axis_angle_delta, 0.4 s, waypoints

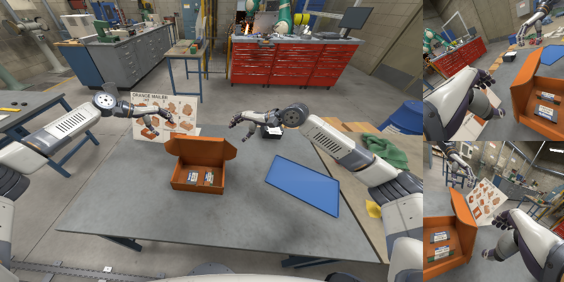R 583 -136 1059, 6 42 -91, 76 57 31, 66, tips 15 6 124, 21 87 125, 4 87 125, -12 88 122, -27 88 110. L 631 187 1060, -6 -43 -90, -62 73 -30, 66, tips 15 -6 124, 22 -87 125, 5 -88 125, -12 -88 122, -27 -86 110. Base. Head -2 45. Camera 131 -4 1460, 71 -3 -70, -4 -100 0

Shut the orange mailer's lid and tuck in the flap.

right position: 0.1 0.5 -1.1; rotation: -0.04 -0.42 0.91 15.9; gripper: 6.6; thumb: 0.0 0.0 0.0; index: 0.0 0.0 0.0; middle: 0.0 0.0 0.0; ring: 0.0 0.0 0.0; little: 0.0 0.1 -0.1
left position: 0.2 -0.1 -0.3; rotation: -0.05 -0.40 -0.91 16.6; gripper: 6.6; thumb: 0.0 0.0 0.0; index: 0.0 0.0 0.0; middle: 0.0 0.0 0.0; ring: 0.0 0.0 0.0; little: -0.1 -0.4 -0.1
base: 0.0 0.0 0.0
